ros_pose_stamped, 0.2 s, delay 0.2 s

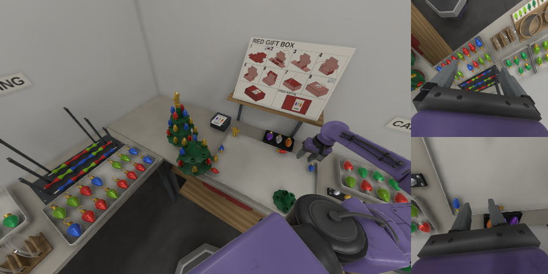R 248 -672 138, 11 -6 -99, 77 64 4, 40. L 475 401 424, 0 0 -100, 21 98 -1, 94. Base. Head -28 46. Camera 121 -38 710, 61 -33 -72, -47 -88 0
right_pose: {position: {x: 0.2484, y: -0.6715, z: 0.1381}, orientation: {x: 0.427, y: 0.902, z: -0.005, w: 0.061}}
right_gripper: {position: 0.0399}
left_pose: {position: {x: 0.4750, y: 0.4007, z: 0.4244}, orientation: {x: -0.104, y: -0.995, z: 0.003, w: 0.001}}
left_gripper: {position: 0.0940}
base: {forward: 0.0000, left: 0.0000, turn_left: 0.000}
head: {pan: -0.487, tilt: 0.803}

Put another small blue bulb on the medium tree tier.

right_pose: {position: {x: 0.2080, y: -0.7673, z: 0.0796}, orientation: {x: 0.524, y: 0.844, z: -0.061, w: 0.099}}
left_pose: {position: {x: 0.4751, y: 0.4007, z: 0.4243}, orientation: {x: -0.104, y: -0.995, z: 0.002, w: 0.001}}
head: {pan: -0.487, tilt: 0.800}
